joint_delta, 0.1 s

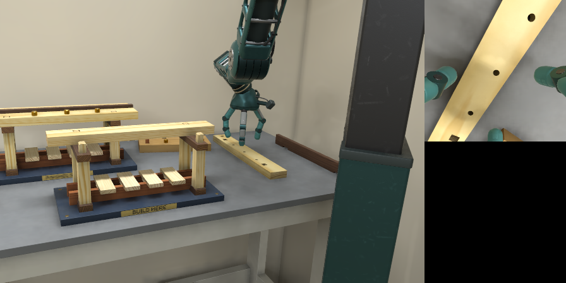R joints 61 28 62 -39 -80 -101, 248 -443 71, 0 0 -100, 72 70 0, 92, tips 0 -54 153, 47 27 152, -47 27 152. Torso joints 812. Base. Camera -77 783 425, 32 -91 -28, -94 -34 5

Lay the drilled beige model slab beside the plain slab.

R500511425491551543501t500500500i500500501m500500501 B500500500
